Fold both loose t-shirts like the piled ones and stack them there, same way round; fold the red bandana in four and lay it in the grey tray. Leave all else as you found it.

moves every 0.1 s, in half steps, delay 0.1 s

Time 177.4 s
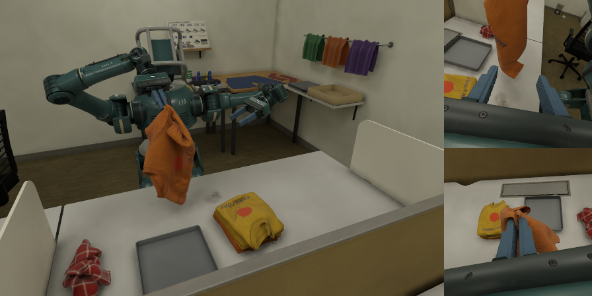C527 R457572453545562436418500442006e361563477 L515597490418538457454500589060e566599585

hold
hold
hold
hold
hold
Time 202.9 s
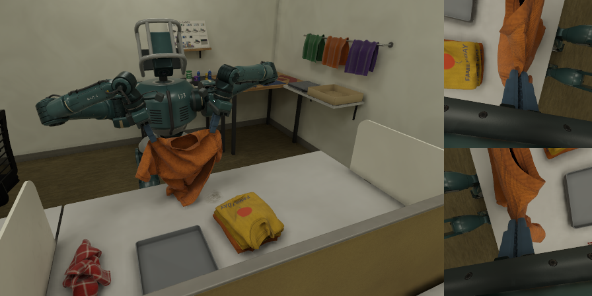C527 R442603462529595511535501406002e357580466 L492603481471595490465500594003e551564546

R500456500e502460499 L500456500e500460500
R500460500e500460500 L500460500e502460499
R500460500e500458500 L500460500e501458502
R498462501e500460500 L501462502e501460502
R498460501e500460500 L498460501e501460502
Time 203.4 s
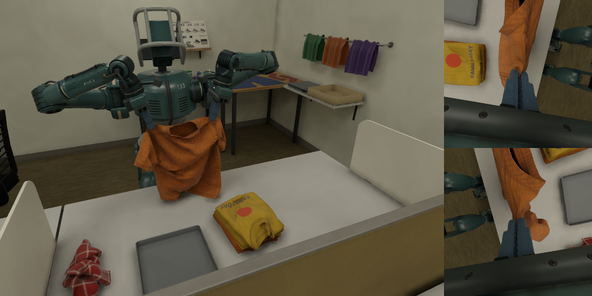C527 R442592462529595511535501406002e357568466 L492592481471595490465500594003e551553546

R500462500e500460500 L500462500e502462499
R500458500e502458499 L500458500e500460500
R500462500e500460500 L500460500e501460502
R500460500e500460500 L500458500e501458502
R500460500e500458500 L500460500e501458502
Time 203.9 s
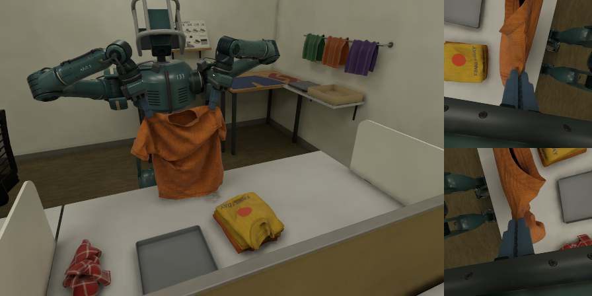C527 R442581462529595511535501406002e357557466 L492580481471595490465500594003e551542546

R500460500e500458500 L500460500e501460502
R500460500e500460500 L500460500e500462500
R500464500e500464500 L500466500e502464499
R500474500e497466499 L500476500e503466501
R500488500 L500488500e503478501
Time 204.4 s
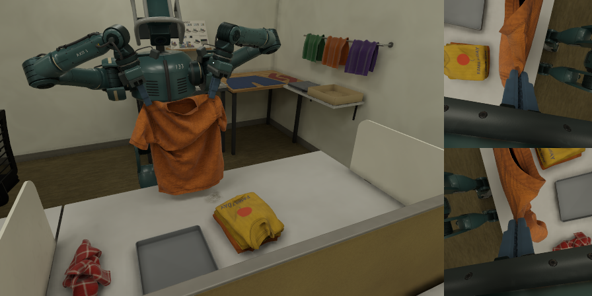C527 R442570462529595511535500406002e357547466 L492570481471595490465500594003e551532546

L500496500
hold
hold
hold
hold
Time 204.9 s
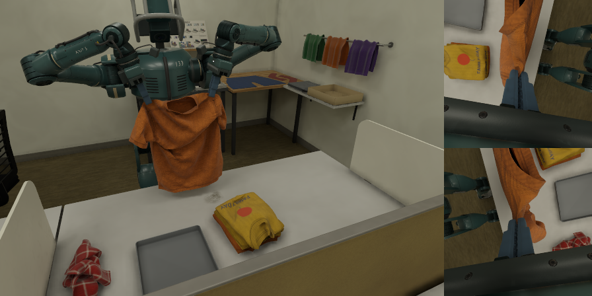C527 R442570462529595511535501406002e357544466 L492570481471595490465500594003e551529546

hold
hold
hold
hold
hold
